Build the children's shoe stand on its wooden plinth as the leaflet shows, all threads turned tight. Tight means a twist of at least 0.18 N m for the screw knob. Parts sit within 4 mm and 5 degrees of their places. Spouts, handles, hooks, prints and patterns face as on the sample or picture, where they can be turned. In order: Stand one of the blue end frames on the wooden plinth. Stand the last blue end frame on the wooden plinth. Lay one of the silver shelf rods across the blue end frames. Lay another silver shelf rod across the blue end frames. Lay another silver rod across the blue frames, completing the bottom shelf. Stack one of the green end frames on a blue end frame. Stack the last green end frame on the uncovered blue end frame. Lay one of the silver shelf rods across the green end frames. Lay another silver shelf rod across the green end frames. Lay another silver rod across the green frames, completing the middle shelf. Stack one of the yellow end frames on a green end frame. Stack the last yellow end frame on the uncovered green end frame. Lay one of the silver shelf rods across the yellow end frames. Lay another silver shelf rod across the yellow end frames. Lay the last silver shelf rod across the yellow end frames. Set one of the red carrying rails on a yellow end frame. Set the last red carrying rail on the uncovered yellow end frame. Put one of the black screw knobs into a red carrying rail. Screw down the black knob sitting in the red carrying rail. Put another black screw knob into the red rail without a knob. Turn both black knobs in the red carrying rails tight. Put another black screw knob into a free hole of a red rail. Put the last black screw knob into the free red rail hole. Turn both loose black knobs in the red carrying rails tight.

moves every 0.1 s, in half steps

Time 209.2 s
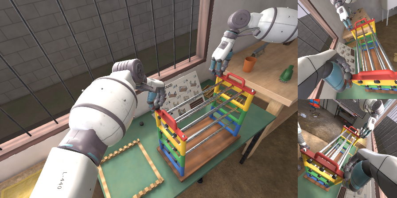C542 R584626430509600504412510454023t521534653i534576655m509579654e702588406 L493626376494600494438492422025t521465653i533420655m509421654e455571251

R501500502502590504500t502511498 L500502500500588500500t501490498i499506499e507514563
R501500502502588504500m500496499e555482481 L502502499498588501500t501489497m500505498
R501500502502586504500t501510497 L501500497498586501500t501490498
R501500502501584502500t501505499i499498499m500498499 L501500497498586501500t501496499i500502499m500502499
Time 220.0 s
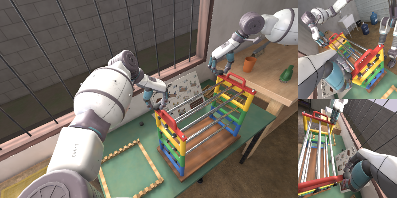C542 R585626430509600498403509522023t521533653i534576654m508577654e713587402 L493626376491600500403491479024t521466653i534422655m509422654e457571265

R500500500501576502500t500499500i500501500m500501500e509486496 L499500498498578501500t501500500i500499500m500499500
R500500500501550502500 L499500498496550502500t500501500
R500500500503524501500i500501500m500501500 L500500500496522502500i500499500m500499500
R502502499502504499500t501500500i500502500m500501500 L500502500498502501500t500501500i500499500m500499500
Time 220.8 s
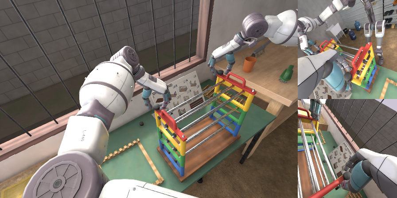C542 R585626430508600497407508535034t522528653i534582654m508582655e714586402 L493626376491600499401491493036t521471653i534415655m509416654e458571269

R499498498500416500500t500503500 L498498501503416501500t500498499e485490428
R499498498500412500500 L498498501502412499500t500498500
R499500498497412499500e451508518 L498498501502410499500m500499500e490482430
R499500498497412499500 L499498503502412499500i500501500
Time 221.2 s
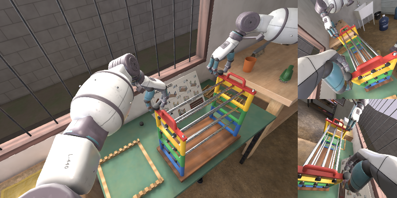C542 R585626430508600503404508474034t522531653i534585654m508585655e708588404 L493626376492599493423490436035t521470653i533414654m509415654e455569256

R500500500499414498500 L499498503504414498500
R500502500499418498500 L500500500504418498500e498480457
R499500498499420498500 L499500498503420501500
R499498498499420498500e429494517 L497496499503420501500
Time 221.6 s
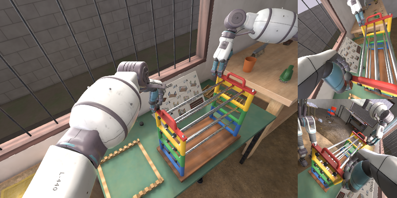C542 R585626430504600507435508425034t522531653i534585654m508586655e695590408 L492626376497600491472491404034t521469653i533415654m509415654e455564247

R502500499499432498500t499503500i500497500m501497500 L500500500503434501500t500497500i500502500m500502500
R500498500501460497500t499505500i500496500m501495500 L501498502503460501500t500495500i500504500m500504500
R500502500500482496500t500505500i500495500m500495500 L500502500501482502500t500495500m500504500
R500500500t500499500i500495500m500494500 Lt500501500i500504500m500504500
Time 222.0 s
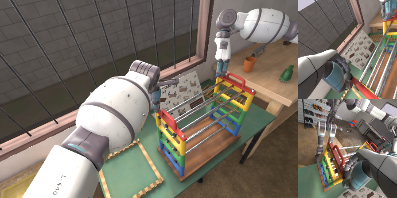C542 R585625430502600508463509407027t521534653i534581654m509582655e687589410 L492626376500600492505492400028t521466653i533418654m509418654e455563246

Ri500495500m500499500 Li500499500m500504500
Rt500499500i500495500 Li500499500m500504500
Ri500495500 Lm500501500
R500500500500514500500t500505499i499499499m500497499 L502500499500514500500t501495500i500502500
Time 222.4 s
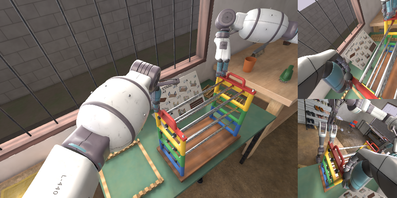C542 R585625430503600508464509407027t522531654i534576655m509580655e686589410 L492626376500600492505492400029t521468653i533418655m509421654e455563246

R498502501500544500500t500509498i499498499m500495498 L502500499500544500500t501493499i500504499m500501499
R499502503500568500500e559500489 L502502499499568498500e500510504
R501502502501576502500 L503502501499576498500t500494499i500504500m500503499
R501502502501578502500t502508499i499497499m499495499 L503500501500576500500t500494499i500504500m500504499
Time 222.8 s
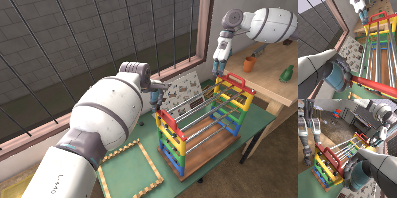C542 R585626430507600507430509429024t520533653i534577655m510579654e696589408 L492626376496600492465491407025t521465653i534419654m509420654e455565247

R499502503501580502500t503510498i499496498e568492480 L503502501500578500500t500492498i499505499m500505499
R498502501501584502500t503511498i499496499m499494499 L500502500499584498500t501491497
R499500503501588502500t504512498m500494498 L499502498499588498500t501490497i499505498m499506498e507516558
R499500503502590504500t504510498m500495498 L499502498498588501500t502489498
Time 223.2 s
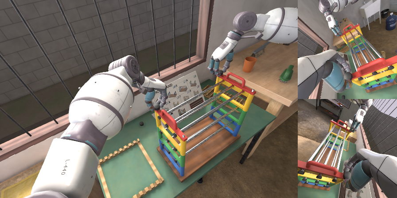C542 R585626430510600502402510481023t518534653i533576654m509579655e708587404 L493626376493600496419492442024t521465653i533420654m509421654e455569256

R502500504502588504500t506511498m500494498 L502502499498588501500t502489498
R501502502501586502500t504505499i500499499m500497499 L502502499498586501500t501494499i500503500m500502499e514506575
R499502503501586502500t502500500i500501500m500499500 L501502497498584501500t500500499i500500501m501500500
R498500501501570502500t503499500m499500500e506490499 L499500498497566503500i500499500m501499500
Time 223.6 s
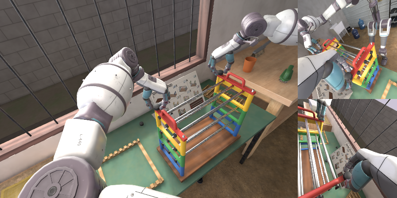C542 R585626430508600496409509541024t515533653i534576654m510580655e714585402 L493626376492600502400492500025t522466653i534420655m509422654e458571270

R500498500503540501500t504499500i500501500 L499502498497538503500t499500499m500498500
Ri500502500m500501499 Lt498500500i500499499
R501498497500500500500t502499500 L499500498498500501500t498501500i500499500m500497500
R499500498500478500500t501496500i500505500m500505500 L500498500500478500500t499503500i500497500m500496500
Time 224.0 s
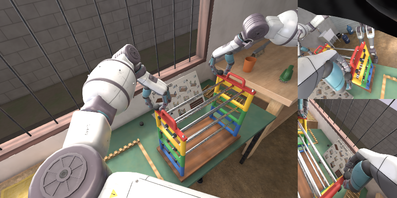C542 R585626430507600495418508556027t518532653i534578654m509581655e714584402 L493626376491600502402491517028t521467653i534419654m509420654e459571274

R499500498500448500500 L499500503500450500500m500496500e491492460
R499500498500428500500t501499500i500504500m500504500 L498500501500430500500t500501500
R499498498500418500500t502502501i500504501m500501500 L498498501500420500500i500499500m500498500
R499504498498414501500 L500504500500418500500i500499500e485492430
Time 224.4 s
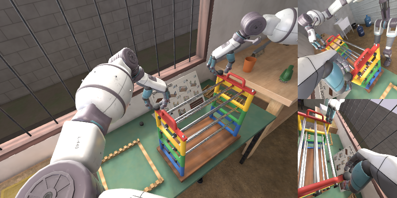C542 R585626430508600500401508514035t519529653i534583654m509586655e713585402 L493626376491600497404491473034t521469653i534416654m509416654e457570264

R500500500498410501500t502501500i500502500 L498502501502414499500
R500498500497408499500e438534519 L496498502503412501500
R499500498499410498500t501500500 L498498501503412501500
R499502498499414498500 L498498501504416498500e496476449
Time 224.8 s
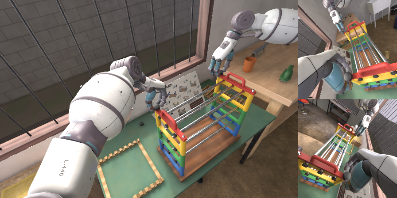C542 R585626430507600505413508452035t521530653i534585654m509586655e703591405 L492626376493599492438490422034t521469653i534415654m509415654e455567252

R500498500499418498500 L498500501504420498500
R499498498498420496500e430490521 L500498500503422501500
R499498498499420498500t501501500m500499500 L500498500503422501500t501501500m500499500
R502500499499436498500t500505500i500497500m500496500 L500498500503438501500t501497500i500503500m500503500
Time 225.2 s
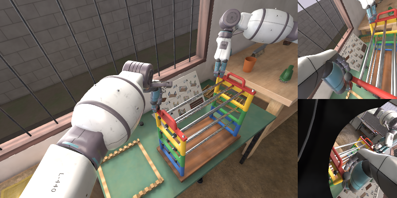C542 R585626430502600508454508412034t521530653i534585654m509585655e689591409 L492626376499600491489491401034t521469653i534415654m509415654e455562246

R500500500498462496500t500506500i500496500m500494500 L500498500503466501500i500504500m500504500
R500500500500484496500t500501500i500501500m500494500 L500500500503488501500i500504500
R500502500501496497500m500494500 Lt500502500i500504500m500504500
R502502499502502499500m500494499e504492498 L500502500500502500500i500504500m500504500
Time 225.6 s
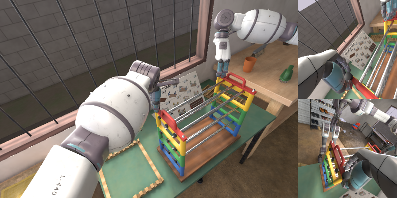C542 R585626430502600508470509405030t523531654i534586655m509578655e685591410 L492626376500600492505492400028t521468653i534419654m509419654e455562246

R502502499500506500500m500494500 L501500502500506500500i500499500m500504500
R500500500500524500500t499505499i500498500m500499499 L503500501500524500500m500504500
R500504500499548498500t500510498i499496499m500497498 L502504499498552501500m500504500
R498500501500560500500t501515497i499495499m500496498 L501502497500570500500t500498500i500502500m501500500e500510509
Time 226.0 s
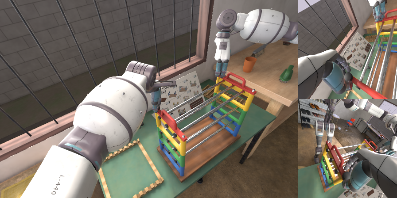C542 R585626430504600508453509412028t521532653i534584654m509577655e689590409 L492626376498600492486492401028t521470653i534419654m509423654e455563246

R498500501501558502500m500495498 L502502499500576500500t501494499i500504499m500501499
R500500500501554502500i500497500m499494498e550496488 L504500498500576500500t501489498i499506498m500503498
R502500499499554503500t505511498m499492497 L503500497499580498500i499507498
R501498497499558503500 L503500497497586499500t500492499i499507499m500502500
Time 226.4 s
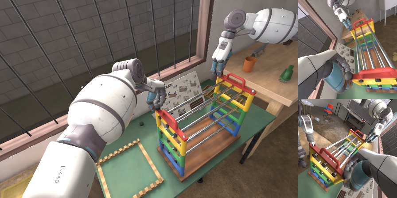C542 R584626430507600506423509437023t517536653i533580654m509577655e698590407 L492626377494600494436492423023t522465652i533419654m509426653e455566251

R501500497501550502500t504506499m500496498 L503502497498594501500e507516569
R501500497501532502500t501500500i500501500m500501500 L503502497498602501500
R502500499501516502500t501498500 L502502495498602501500t498495499i500504499e516510583
Ri500502500m500502500 L502502495498594501500t498500500i500500499m500499500
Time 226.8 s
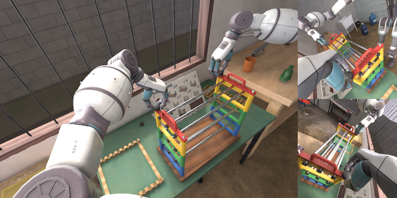C542 R584626430508600504410509458024t515535653i533581654m509577655e704590405 L493626377491600500402492482022t527466653i533419655m508428652e457570266

R501500497500500500500t503498500 L500502496498574501500m500497500
R502500495498494501500i500502500m500502500 L500502496496544502500t497500500i500499500e512498541
R500498496500478500500t502497500i500503500m500504500 L500500496497518503500t497500499m500496501
R501498497500448500500t501497500i500502500e462498513 L501500497499502503500t498501499i500499500
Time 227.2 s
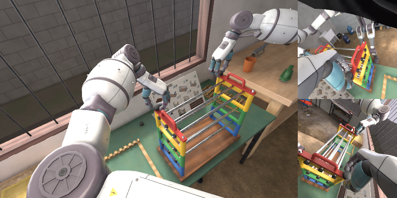C542 R585626430507600504412508453029t518533653i533584654m509580654e703590406 L493626376492600503402492517026t525468653i533417655m508427652e459570274

R500498496500424500500t504503501i500498501m500501500 L499502498499484503500t498502499i500498500m501495501
R499498498500414500500t503505501 L496500500498460501500
R497496499499426498500t502502500i500496500m500500501 L496498500498438501500m500497500e487492449
R499498498499456498500t501498500i500494500m500501500 L497498499500420500500m500499500
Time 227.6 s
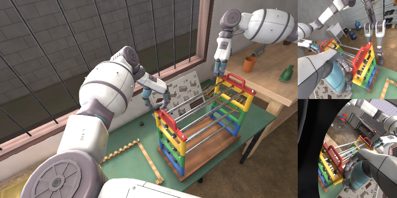C542 R585626430503600507450508414027t522534654i533582655m509581655e691591409 L493627376491600499401491493031t523470652i533415655m509421653e458570269

R499498498501482497500t500502500i500499500m500499500 L500498500503410501500t500499500m500501500e485486423
Rt500508499i500497499m500497499 L500498500503406501500t500498501
Rt500513497i500496498m500495498 L500496500502408499500
R500502500500504500500t500514497i499492498m500495498 L498498501502410499500t500498500e493478433
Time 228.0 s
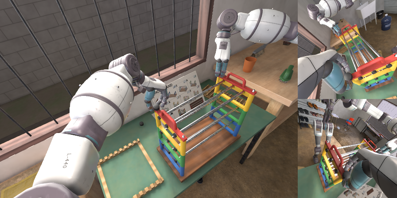C542 R585626430503600508456509410026t522534654i534583655m509579654e688590409 L493626376493600493425490434030t522469653i533415655m509421653e455567255

R500502500500516500500i499491498 L496500502503416501500
R500500500500546500500 L498498501504422500500t501498499m499502499
R502502499500572500500e562496487 L500498500504434500500t499501500i500503500m500498501
R503500501500584500500i499494498m499495498 L502496499503458501500t499502501i500505500e500484487
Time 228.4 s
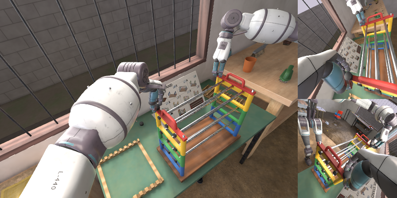C542 R584626430506600507432509427023t518536653i534579655m509579654e695590408 L492626376498600491471491405029t522468652i533416655m508422653e455563247

R501500502501578502500t504507499i499497499m500497499 L502496499503480501500i500505500
R499500503501552502500t505501500i500501500m500499500 Li500505500
R498500501499524503500t505499501i500502501m501500500 L498502501500500500500i500505500
Rt506499501i500502501m500501500 L496504502500504500500i500505500
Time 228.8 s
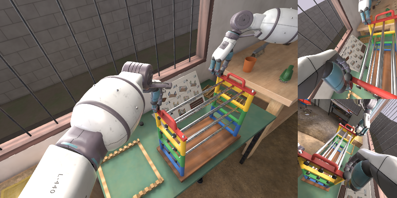C542 R585626430508600504410509457024t515535653i534580655m510580654e704589406 L493626376498600492479492403029t522470653i533422655m509420654e455562246

R499500498501502502500t504499500i500502500 L498502501500516500500t500496500i500501500
R502500499501498502500t503499500i500502500m499501500 L501502497500542500500t500492498i500501499m500502499
R502500499500486500500t502496500i500504500m500503500 L502502499500566500500t500488498i500503499m500504499
R500500500500456500500m500504500 L500502500500578500500t500489498i499506498m500505499e501518537
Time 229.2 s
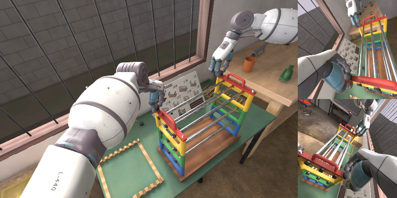C542 R585626430507600504411508455029t519532653i534583655m509582654e703590405 L493626376495600493454492412025t523466653i534422655m509421654e455564248

R498498501500430500500t502504500i500496500m500498501 L499502503500582500500t499490498i499507498m500505499
R498500501500416500500t502507500i500493500e430498519 L498502501498582501500t496491498
R497500499499420498500t501504500i500493500m500495500 L500502500497576499500t495494498i499505498m500501499
R499498498501446497500t500499499i500498499m500494499 L502500499497552499500t496498499i500501499m500499500
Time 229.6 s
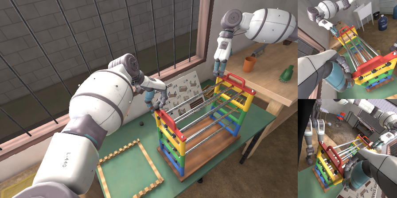C542 R585626430503600507447508416026t523534654i534580656m509580655e691590409 L493626376492600497414491450022t530465653i533422655m508424653e456568258

R500500500501474497500t499505498i499495498m500498499 L501502497499526498500t496500500i500499500m500498500
R502498499t498511498i499493498m500497499 L501500497500510500500t495502500m501497501
Rt498516497i499491498m499497498 Li500500501m501497501
Ri499490497 Lt496502500i500499500m501497501
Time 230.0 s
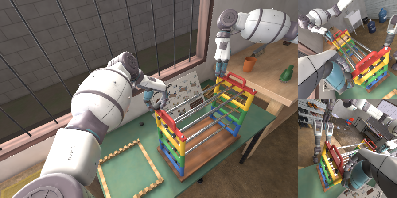C542 R585626430503600508456509410025t525534654i533582656m509578654e688590409 L493626376492600498409492460026t528467653i534420655m508422654e456569260

Rt498513497m500496498 Lt497504500i500497499m500495500
Ri499489497 Lt498504500i500497499m500494500
Lt499502500i500498500
Lt498500500i500497500
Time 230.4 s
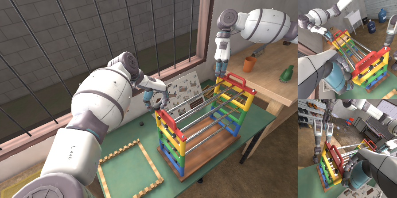C542 R585626430503600508456509411025t524534654i533582655m509578654e688590409 L493626376492600497409491460034t526470653i534417655m509416654e456569260

R501498497 L499500498t497499500
Lt497499500
hold
R502500499
Lt499500500
Rt498522493i499485495m499492497 L500500500500476500500e497490484
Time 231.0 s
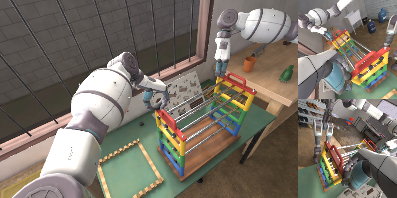C542 R585626430503600508456509411025t524534654i533582655m509578654e689590409 L493626376492600497409491459034t522469653i534415654m509415654e456569260

Rt500533488i498479493m499487494 L500500500498438501500m500499500
Rt500533488 L500496500500416500500t500497500i500503500m500503500
Rt500533488i498478493 L500494500502414499500t500496500i500504500e496476443
L500496500503432501500t500496500i500504500m500504500
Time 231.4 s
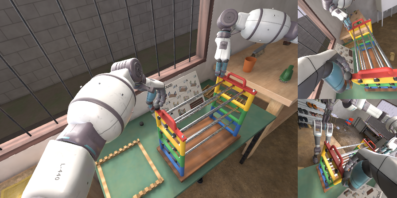C542 R585625429503600508456508411023t525536653i534582656m509577654e689590409 L492626376495600492445491417029t522466653i534417655m509418654e455565251

Rt499532488 L500498500503460501500t500496500i500499500m500504500
L501500502502484499500i500499500
Lt500496499i500503499m500501499
L500502500500502500500t501486496i499509498m500506497
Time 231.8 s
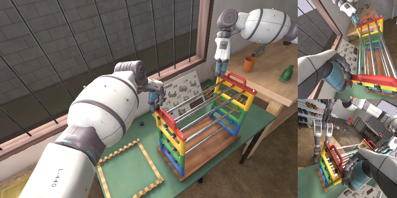C542 R585626430503600508456508411023t525536653i534582656m509577654e689590409 L492626376496600492455491411026t522465653i534418654m509419654e455564248

L502502499501506502500t502476493i498513497m500510496
L502500499500524500500t502480494i498510498m500509497
L502500499500554500500t502480494i499511497m499509497
L502502499500576500500t501476492i498514496m499511496e504516542
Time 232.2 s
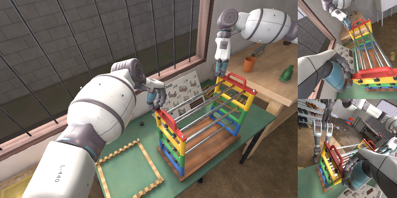C542 R585625430503600508456508411023t525536653i534582656m509577654e689590409 L492626376494600494434492426022t525462653i534419654m508421653e455565250

L502502499500584500500t499473490i498516495m500512495
L504500498498572501500t498485496i499509498m500506498
L503502497498546501500t496499500i500501500m501498501
L503500497498520501500t494502500i501500500m501496501
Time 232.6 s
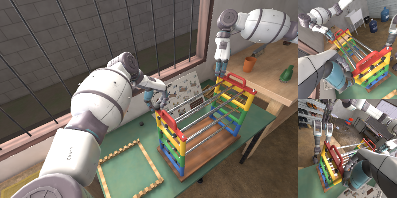C542 R585626430503600507456508411023t525536653i534582656m509577654e689590409 L492626377492600497409491459021t532462652i533417655m508424653e456568260

Li500500499m501495501
Lt494502500
L500502496500496500500t497501500i499500500m500495501
L501500497500478500500t498502500i500498500m500495500e496490482
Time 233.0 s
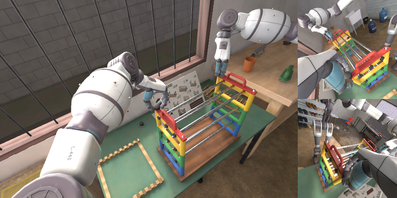C542 R585626430503600508456508411023t525536653i534582656m509577654e689590409 L492627376492600497410492457027t525465653i533416654m508419654e456569260

L500498500500446500500i500498500m500496500
L500496500500424500500t497499501i501503500m501497501
L499494498500416500500t497497500m501498501e497476444
L499496498502426499500t498496500i500504500m501498501
